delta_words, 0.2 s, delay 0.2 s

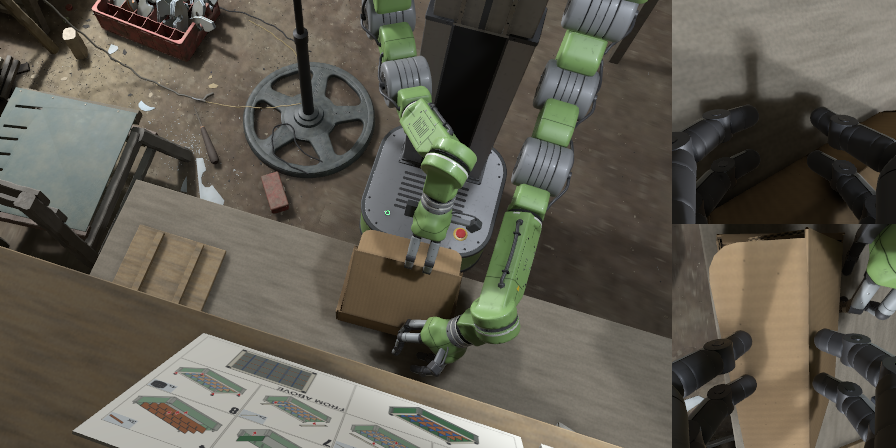R 153 1214 433, -10 94 -33, -28 -34 -90, 43, tips 19 -30 146, 18 30 147, -18 30 147, -18 -30 146. L 133 1342 260, -54 84 -9, -71 -40 59, 36, tips 18 26 147, 18 -26 146, -18 -26 146, -18 26 146. Base. Camera 1400, -1 92 38, 100 2 0

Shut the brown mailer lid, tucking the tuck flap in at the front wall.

R left 5 down 24 near 15 tipnear 8 ccw 2 tipleft 2 open 1t500500500i500501500m500500500r500500500 L right 0 open 1t500500500i500499500m500500500r500499500 B500500500
